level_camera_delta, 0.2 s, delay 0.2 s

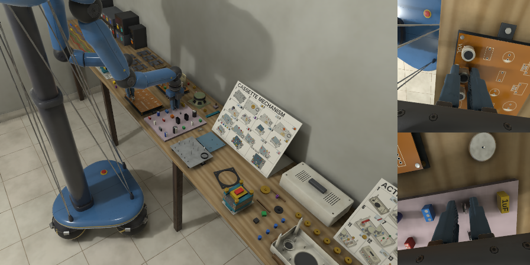R -93 1049 1435, -1 100 1, 81 0 59, 21. L -363 1032 1520, 0 100 0, 81 0 59, 17. Base. Camera 1068, 3 65 76, 100 -4 0

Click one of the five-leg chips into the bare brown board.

R501501501500500500479 L500511500500500500484
